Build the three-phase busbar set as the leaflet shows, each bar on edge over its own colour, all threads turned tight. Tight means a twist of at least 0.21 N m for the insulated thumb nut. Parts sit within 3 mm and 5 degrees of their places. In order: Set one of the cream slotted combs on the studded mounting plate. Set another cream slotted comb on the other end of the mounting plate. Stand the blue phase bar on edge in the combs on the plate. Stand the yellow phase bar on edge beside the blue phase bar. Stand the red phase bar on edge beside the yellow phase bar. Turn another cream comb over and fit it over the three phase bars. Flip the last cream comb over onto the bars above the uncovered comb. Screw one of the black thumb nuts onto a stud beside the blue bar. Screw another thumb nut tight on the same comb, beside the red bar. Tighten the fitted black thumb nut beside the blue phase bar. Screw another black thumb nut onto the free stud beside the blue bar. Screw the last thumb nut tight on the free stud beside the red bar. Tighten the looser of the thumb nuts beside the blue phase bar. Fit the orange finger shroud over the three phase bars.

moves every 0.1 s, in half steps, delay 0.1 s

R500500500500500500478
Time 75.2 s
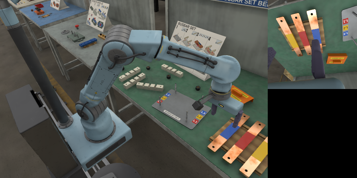C539 R557640370500600500438500578072e481565379

R495502513500504500500
R486506534500508500500
R474512562500512500500
R466518585500518500500
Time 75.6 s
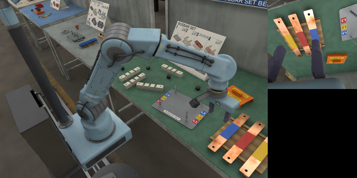C539 R554642377500600500442500582050e478562383

R462520596500522500500
R460522602500522500500
R459522597500522500500
R459524597502522500500
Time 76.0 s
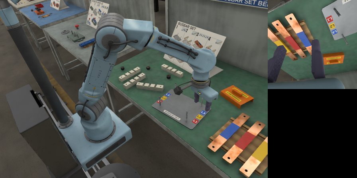C539 R545646398500600500457500590050e473558393

R461524598502520500500
R461528598500520500500
R461530598500522500500
R462532596500522500500e502500529
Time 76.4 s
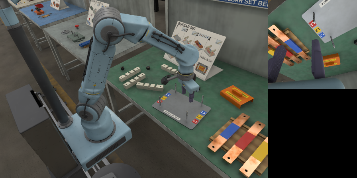C539 R536652419500600500472500596050e471556401

R462534596500522500500
R460534594502522500500
R460536595502520500500
R462538596500520500500
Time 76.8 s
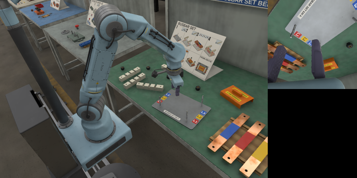C539 R527660439501600500487500599050e472557409

R462540594500522502500
R463542592500522500500
R462544594502520500500
R462544594502520500500
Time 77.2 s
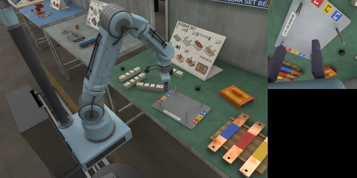C539 R520668457501600500501500600050e475559418

R463544590500520500500
R463546590500520500500
R463548590500520500500
R463548590500520500500e512534574
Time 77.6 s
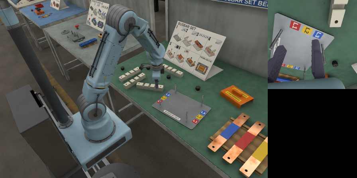C539 R511678477500600500516500599050e479564433

R463548590500520500500
R464548588502520500500
R469546573502516500500
R481542547500510500500
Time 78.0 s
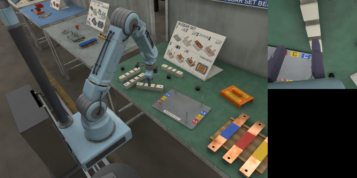C539 R502690497500600500531500595050e479574453

R491528523500506500500
R496512507
hold
hold
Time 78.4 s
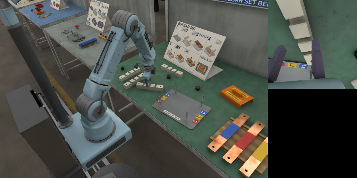C539 R501693500500600500534500594050e479577457

R502502500
R504514499
R507528497498502500500
R504538499
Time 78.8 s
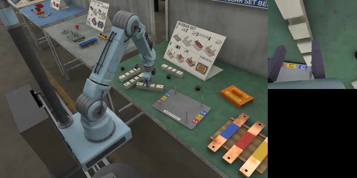C539 R502696500500600500534500594050e481579459

R502542500500500500500
R500536498
R499524496
R498512498
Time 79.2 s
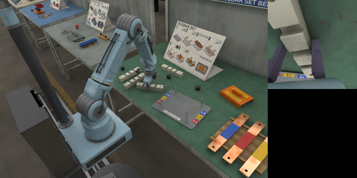C539 R502704499500600500534500594050e483583462

hold
R500500500
R500498500500500500460
R500500500500500500460
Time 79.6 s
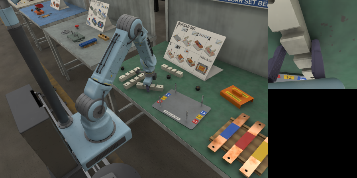C539 R502704499500600500534500594047e483583463

R500500498500500500460
R500500498500500500463
hold
hold
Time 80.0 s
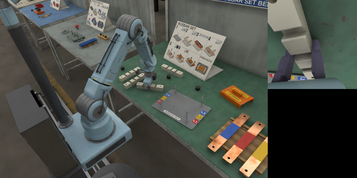C539 R502704499500600500534500594030e483583462

hold
hold
R500478498500498500500
R503454495500494500500
R511430480500482500500
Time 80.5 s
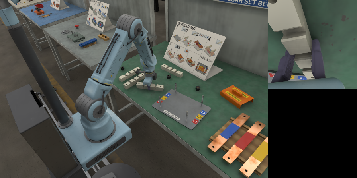C539 R502702499500600500533500594030e482580460

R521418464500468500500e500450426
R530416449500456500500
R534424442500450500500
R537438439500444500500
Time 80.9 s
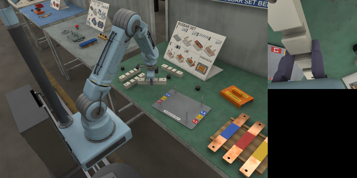C539 R506687492500600500513500599030e482572447

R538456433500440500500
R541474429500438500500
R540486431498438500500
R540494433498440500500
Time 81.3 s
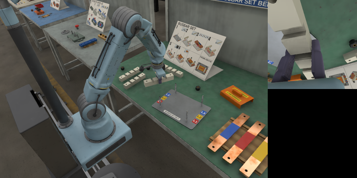C539 R516677476500600500463500593030e485566428

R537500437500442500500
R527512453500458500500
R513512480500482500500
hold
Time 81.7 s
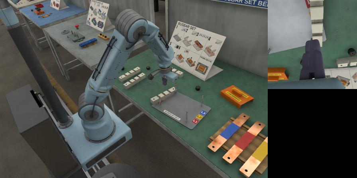C539 R523677465500600500433500574000e489567420

hold
R494514509500506500540
R489532520500514500540
R483548529500522500540
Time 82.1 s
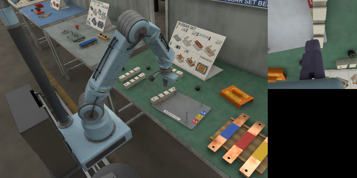C539 R523679465500600500434500575001e490568421

R478558534500526500539
R482554527500520500500
R490540516500510500500
R497520505500504500500
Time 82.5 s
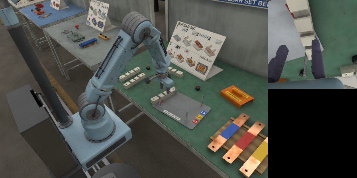C539 R518691472500600500447500585050e493574433

hold
R500500500
hold
R500502500
R500512500
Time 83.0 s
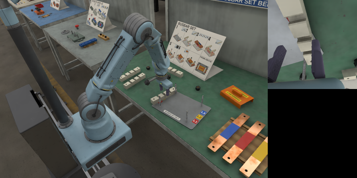C539 R518693472500600500448500586050e494575433

R500526500
R500538500
R500540500
R500534500
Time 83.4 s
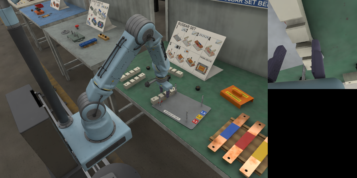C539 R518699472500600500448500586050e497579437

R500522498
R500510498
R500504498
hold
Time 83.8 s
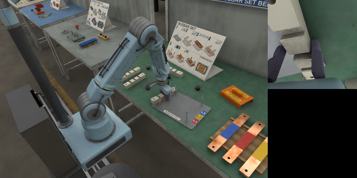C539 R518703472500600500448500585050e498581438

R500500500500502500460
R500500500500502500460
R500500498500500498460
R500500498500500500464
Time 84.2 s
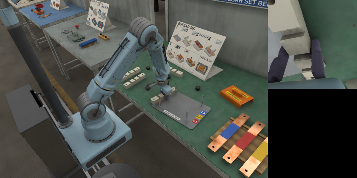C539 R518703472500600500449500586036e498581438

R500500500500500500500
hold
hold
hold
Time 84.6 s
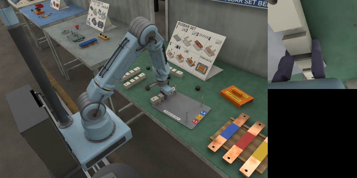C539 R519703472500600500449500586030e498581439

R499480504
R496456507
R497428505
R499410504
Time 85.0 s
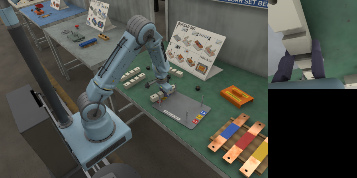C539 R518694473500600500449500586030e494575435

R500400500e457450453
R500400500e455454455
R502412498
R502432498500498500500
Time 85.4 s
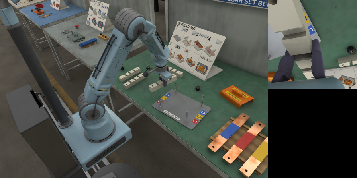C539 R518674473500600500449500586030e485566426

R506458491500492500500
R510488482500486500500
R518520467500478500500
R524540458500470500500
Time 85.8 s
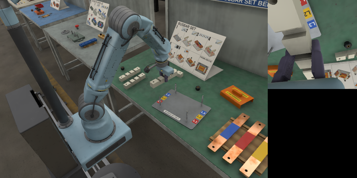C539 R520670470500600500442500582030e482563423

R521546464500476500500
R513540478500486500500
R504522491498494498500
R500506498
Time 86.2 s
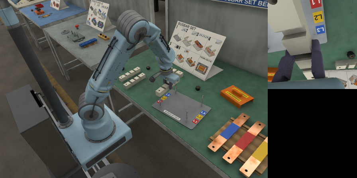C539 R524679463500600500430500572030e490568420

hold
R500498500500500500500
hold
R500500500
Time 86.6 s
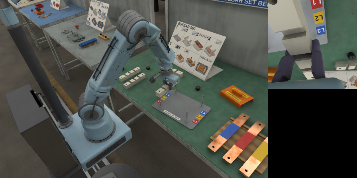C539 R523679463501600500430501572030e489568421

R500508500
R500516500500500502500
R500520500
R502524500
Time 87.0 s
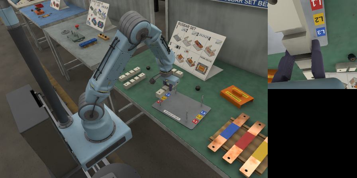C539 R523682464500600500430500572030e491569421

R500536500
R498548500
R500556500
R500556500
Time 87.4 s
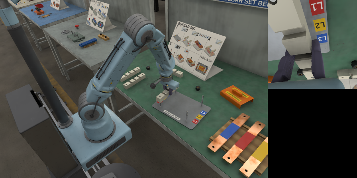C539 R524692464500600500430500572030e497575426

R498552500
R498544500
R500530500
R500518500
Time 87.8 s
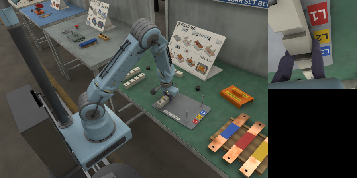C539 R523701463500600500430500572030e500579430

R500508500
hold
hold
hold
R500502500502500500514
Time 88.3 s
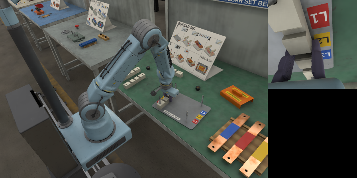C539 R524703464500600500430500572030e501581431

hold
R500500500500500500500
hold
R500500500
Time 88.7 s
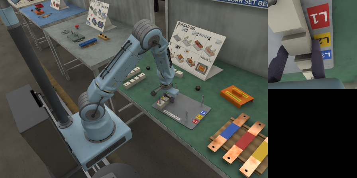C539 R524703464500600500430500572044e501581431

hold
hold
R497500503
R495496505
R497478503e493488486
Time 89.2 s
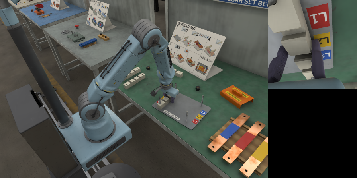C539 R523703464500600500430500572044e501581431

R500456502500502500506
R506434512500508500500
R510420529500516500500
R518422549500530500500
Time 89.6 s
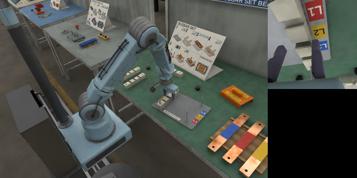C539 R524692466500600500433500574050e496574427

R524430567500542500500
R527450580500550502500
R531466589500556500500
R534486596500560500500
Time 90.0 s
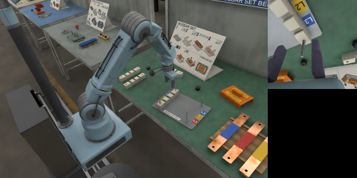C539 R528679481500600500461500592050e492574435

R533504598500562500500
R534516596500560500500e517552571
R532522593500558500500e517558571
R533526591500560500500e514566575
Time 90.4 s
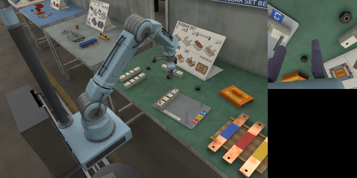C539 R535680502500600500505500600050e494585451

R531530591500558500500
R531532591500558498500
R531532589500558498500
R530530585500554500500
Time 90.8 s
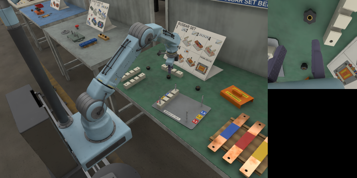C539 R541685520500600499543501590050e495597464

R528526576500548500500
R522526558500536498500
R513530540502524498500
R508522520502512500500
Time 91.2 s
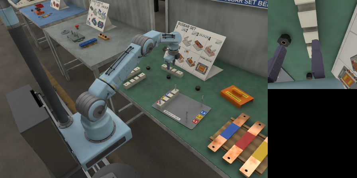C539 R546692537500600499573501568050e495620478

hold
R502500500500500498500
hold
hold
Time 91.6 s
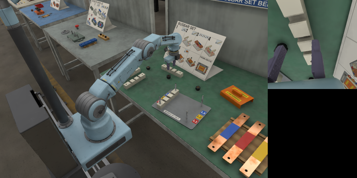C539 R546694539500600500576500565050e496622479

R500512500
R502526500500502500500
R502538500
R500540500
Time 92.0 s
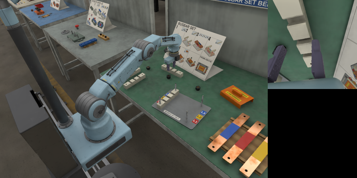C539 R547698539500600499576500565050e496625479

R498534498
R498524498
R498510498
R498502500
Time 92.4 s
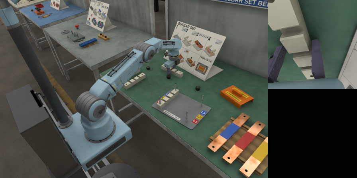C539 R547704539500600499576500565050e496627480

hold
R500500500500500500460
R500500500500500500460
R500500500500500500460
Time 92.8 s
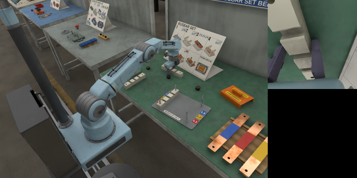C539 R546704539500600500576500565042e496627480

R500500500500500500464
hold
hold
hold
